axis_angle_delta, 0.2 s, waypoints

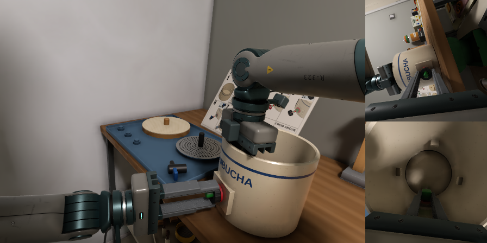R 535 34 64, 0 0 -100, -42 -91 0, 29. L 481 58 53, 91 -42 0, 6 12 -99, 39. Base. Camera 174 -165 355, 64 68 -35, 74 -67 6

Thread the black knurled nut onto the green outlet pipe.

right position: -0.1 0.0 0.0; rotation: 0.40 0.92 -0.04 0.7; gripper: 1.9
left position: 0.0 0.0 0.0; rotation: 0.90 -0.44 0.00 25.5; gripper: 3.0
